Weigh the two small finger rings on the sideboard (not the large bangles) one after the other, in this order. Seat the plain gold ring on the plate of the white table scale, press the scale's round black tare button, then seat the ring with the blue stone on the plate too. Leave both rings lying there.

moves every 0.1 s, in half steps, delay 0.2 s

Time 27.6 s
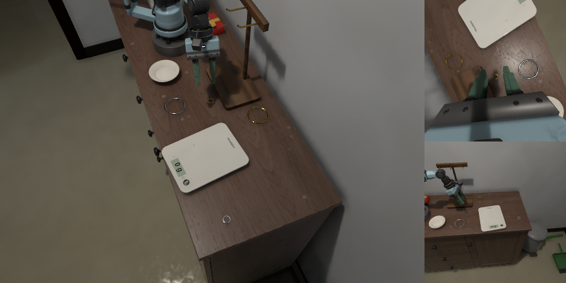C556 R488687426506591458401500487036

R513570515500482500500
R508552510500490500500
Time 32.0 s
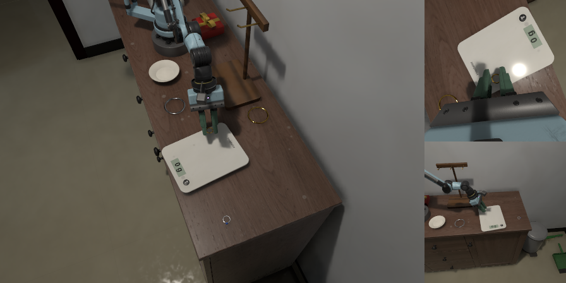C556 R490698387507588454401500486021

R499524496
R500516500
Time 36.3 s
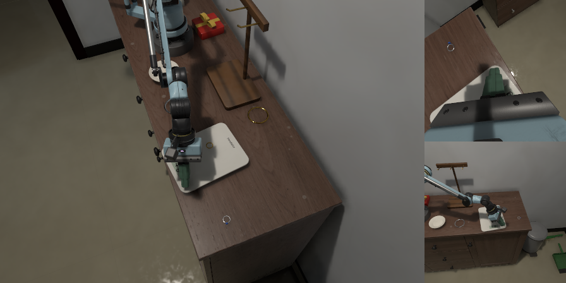C556 R473706351499586449400500502000

hold
R504490499498500500540
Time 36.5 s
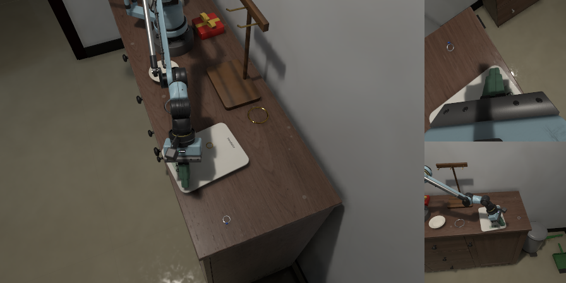C556 R473706351499586449400500502000

R509476494496498501540
R531464476492494500540
R554460458485492501540
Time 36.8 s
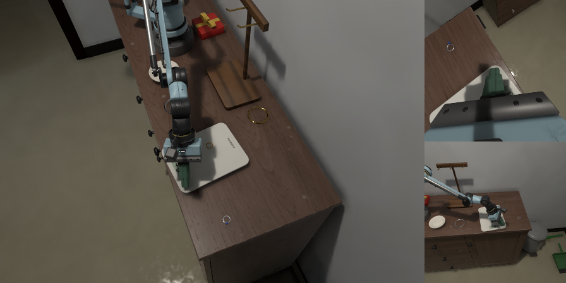C556 R473705351499586448400500502000

R575472444480490500539
R584486438476488499500
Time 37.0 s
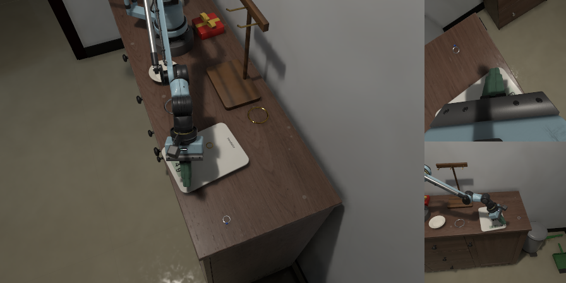C556 R475702349500584446400500500005

R585502434476486497500
R574514438480488498500
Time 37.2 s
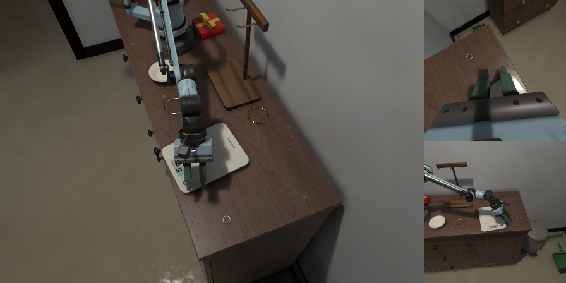C556 R483698343501581441400500497033

R556526446484490499500
R537530457488494500500
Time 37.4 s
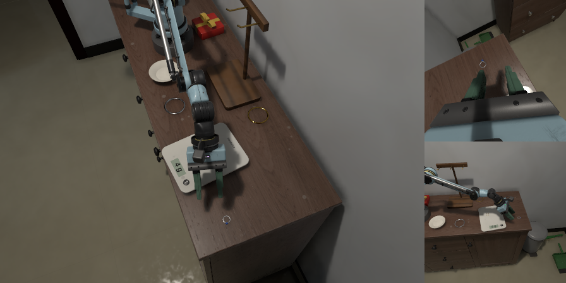C556 R492698336505575434400500492044

R518526471
R509518486
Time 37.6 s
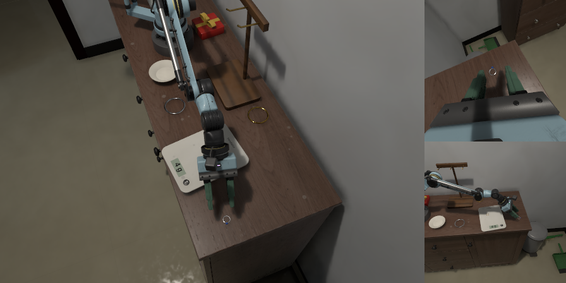C556 R498701331508571430401500489044

R503510495
hold
